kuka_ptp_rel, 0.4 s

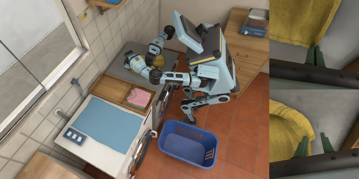R joints 134 -10 -100 69 -87 72 -106, 536 158 880, 22 15 -96, -12 98 13, 36. L joints 124 15 -87 53 87 -84 38, 698 122 876, 15 -9 -98, 1 100 -9, 3. Torso joints 321. Base. Camera 250 1072 2023, 24 -53 -82, -95 -28 -10

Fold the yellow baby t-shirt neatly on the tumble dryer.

R: PTP_REL {A1 -0.54, A2 -0.55, A3 -0.55, A4 -0.51, A5 -0.58, A6 -0.38, A7 0.10}
R: GRIP(19.7)
L: PTP_REL {A1 0.00, A2 -0.05, A3 -0.01, A4 -0.08, A5 0.00, A6 0.00, A7 -0.03}
L: GRIP(3.0)
